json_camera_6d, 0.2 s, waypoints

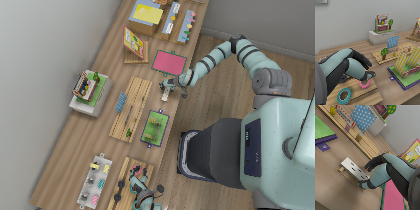R 56 -89 1021, -2 32 95, -95 -29 8, 39, tips 12 13 105, 18 65 105, 3 65 105. L -71 285 795, 19 -37 91, 95 29 -8, 15, tips 12 -26 105, 18 -53 105, 4 -53 105. Base. Camera 1809, 0 -28 -96
{"right": {"position": [0.056, -0.089, 1.021], "rotation": [-0.301, 0.903, -0.307, -0.953, -0.291, 0.080], "gripper": 0.039, "thumb": [0.012, 0.013, 0.105], "index": [0.018, 0.065, 0.105], "middle": [0.003, 0.065, 0.105]}, "left": {"position": [-0.071, 0.285, 0.795], "rotation": [0.229, -0.884, -0.408, 0.955, 0.285, -0.083], "gripper": 0.015, "thumb": [0.012, -0.026, 0.105], "index": [0.018, -0.053, 0.105], "middle": [0.004, -0.053, 0.105]}, "base": [0.000, 0.000, 0.000]}

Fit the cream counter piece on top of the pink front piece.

{"right": {"position": [0.054, -0.079, 1.031], "rotation": [-0.302, 0.903, -0.307, -0.953, -0.291, 0.080], "gripper": 0.039, "thumb": [0.012, 0.013, 0.105], "index": [0.018, 0.065, 0.105], "middle": [0.004, 0.065, 0.105]}, "left": {"position": [-0.072, 0.286, 0.795], "rotation": [0.231, -0.885, -0.404, 0.955, 0.286, -0.080], "gripper": 0.015, "thumb": [0.012, -0.025, 0.105], "index": [0.018, -0.053, 0.105], "middle": [0.004, -0.054, 0.104]}, "base": [0.000, 0.000, 0.000]}
